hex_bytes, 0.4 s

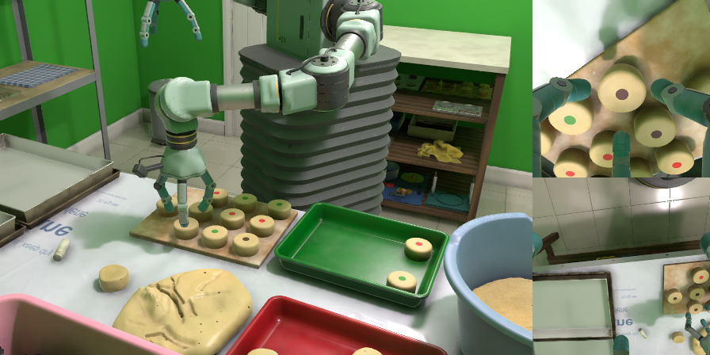R -249 315 1410, 0 100 0, 51 0 -86, 142, tips 0 -82 147, 71 41 147, -71 41 147. L -158 581 996, 0 100 0, -90 0 44, 61, tips 0 38 147, 33 -19 146, -33 -19 146. Base. Camera 649, 1 45 89, 100 -2 0

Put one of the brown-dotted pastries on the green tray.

8008008008008008000008008008008008008008008008008017FB9988008008009C88007C07FF7D981B80E82780F80E800800800
